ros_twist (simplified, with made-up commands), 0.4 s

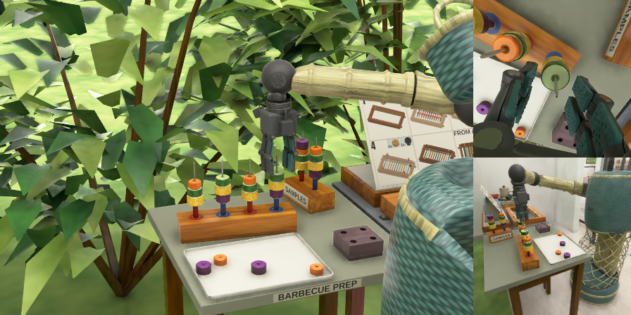R 790 79 184, 0 0 -100, 11 -99 0, 48. Camera -918 760 891, 89 -30 -35, -32 -95 -1

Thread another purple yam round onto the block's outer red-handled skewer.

twist: {linear: {x: -0.121, y: 0.106, z: 0.042}, angular: {x: 0.00, y: 0.00, z: -0.27}}
gripper: {position: 0.042}
